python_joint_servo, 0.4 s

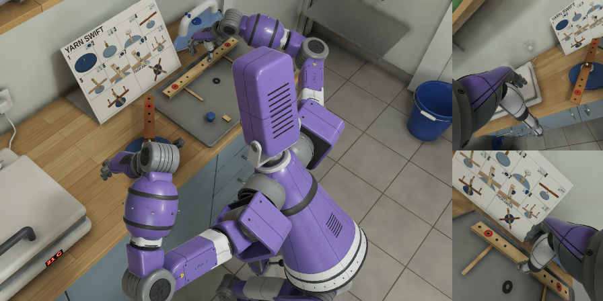R joints 135 73 -93 91 81 -64 22, 580 -413 131, 0 0 -100, 100 -3 0, 51, tips 15 14 125, 24 79 126, 6 80 126, -10 40 66. L joints 153 72 -61 120 100 -110 50, 375 279 336, 0 0 -100, -100 0 0, 96, tips 15 12 123, 21 -106 124, 4 -106 125, -13 -107 122. Torso joints 343. Base. Camera -130 843 1465, 25 -55 -80, -86 -50 8
right.servo_j([2.349, 1.279, -1.620, 1.587, 1.407, -1.123, 0.378])
right.gripper.move(0.051)
right.move_thumb(0.015, 0.014, 0.125)
right.move_index(0.024, 0.079, 0.126)
right.move_middle(0.006, 0.080, 0.126)
right.move_ring(-0.010, 0.040, 0.066)
left.servo_j([2.667, 1.255, -1.070, 2.102, 1.747, -1.926, 0.872])
left.gripper.move(0.096)
left.move_thumb(0.015, 0.012, 0.123)
left.move_index(0.021, -0.106, 0.124)
left.move_middle(0.004, -0.106, 0.125)
left.move_ring(-0.013, -0.107, 0.122)
torso.move(0.343)
base.move(0.000, 0.000, 0.000)

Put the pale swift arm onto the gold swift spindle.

right.servo_j([2.309, 1.271, -1.688, 1.349, 1.450, -1.003, 0.264])
right.move_ring(-0.010, 0.041, 0.066)
left.servo_j([2.669, 1.253, -1.069, 2.100, 1.747, -1.929, 0.871])
torso.move(0.342)
